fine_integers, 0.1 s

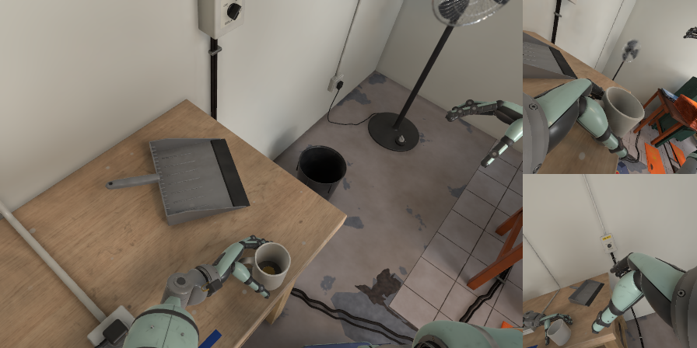R 475 -42 337, -19 82 -54, 93 34 18, 96, tips 15 -12 123, 21 106 124, 4 106 125, -13 107 122. L 333 351 49, -12 -86 -50, -99 14 0, 96, tips 15 12 123, 21 -106 124, 4 -106 125, -13 -107 122. Camera -12 474 889, 58 -13 -80, -8 -99 10
47470,-4153,33749,-12184,-19299,-8734,9600,1492,-1201,12307,2112,10563,12425,394,10631,12533,-1256,10666,12163,33299,35142,4860,14493,-16678,8450,9600,1501,1199,12308,2110,-10570,12422,397,-10623,12529,-1254,-10690,12154

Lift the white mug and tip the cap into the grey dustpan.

47482,-4150,33740,-12180,-19302,-8743,9600,1492,-1200,12307,2112,10562,12425,393,10631,12533,-1256,10666,12164,33193,34549,4573,14497,-16674,8445,9600,1501,1195,12310,2112,-10564,12425,397,-10617,12530,-1256,-10692,12153
